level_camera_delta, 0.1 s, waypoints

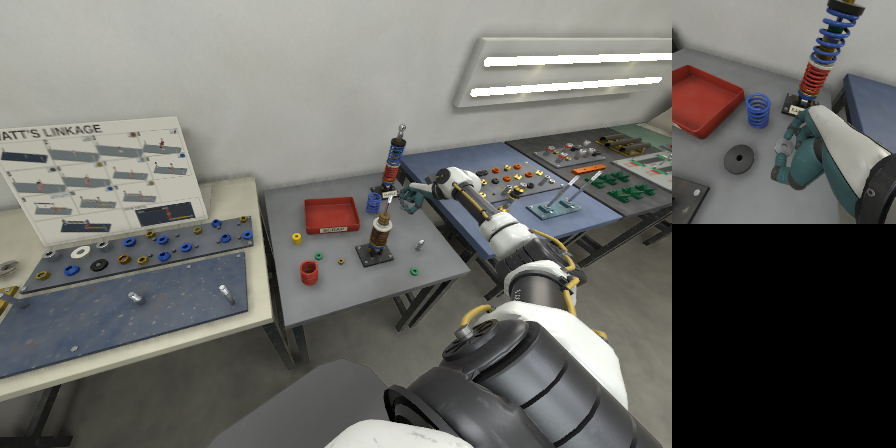R 271 557 604, -41 90 -11, -23 1 97, 13, tips 17 27 107, 17 65 108, 6 45 62, -10 43 56, -22 42 51. Base. Head -32 43. Camera 636, 3 74 68, 100 -4 0

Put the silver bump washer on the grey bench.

R503566505501515500487t500504498i502492497m500500500r500500500l500500500 B500500500 E501500
